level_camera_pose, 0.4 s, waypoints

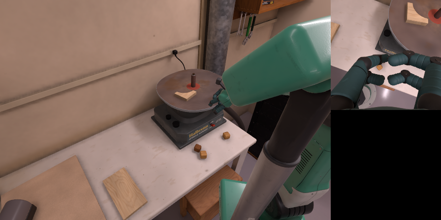R 182 534 660, -49 74 47, 58 -13 80, 0, tips 0 0 146, 18 11 108, -18 11 108, -18 -11 108. Camera 956, -5 64 77, 100 7 0
R545633415451574547558487580000t500500500i500500500m500500500r500500500

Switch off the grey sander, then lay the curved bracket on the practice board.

R560665431452572549566493575000
